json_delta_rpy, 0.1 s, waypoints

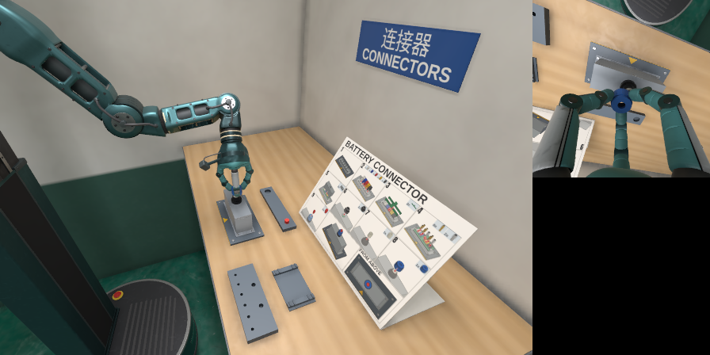R 524 -23 939, 0 1 -100, 7 100 1, 27, tips 0 -21 152, 19 11 151, -19 11 152. Base. Camera 483 -696 1432, 16 81 -56, 98 -21 -2

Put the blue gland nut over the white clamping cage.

{"arm": {"position": {"x": -0.9, "y": 7.0, "z": -1.1}, "rotation": {"roll": 0.0, "pitch": 0.0, "yaw": 23.5}, "grip": 0.09, "thumb": {"thumb_x": 0.0, "thumb_y": 10.3, "thumb_z": -4.6}, "index": {"index_x": -14.8, "index_y": -6.9, "index_z": -7.5}, "middle": {"middle_x": 13.8, "middle_y": -8.3, "middle_z": -6.7}}}
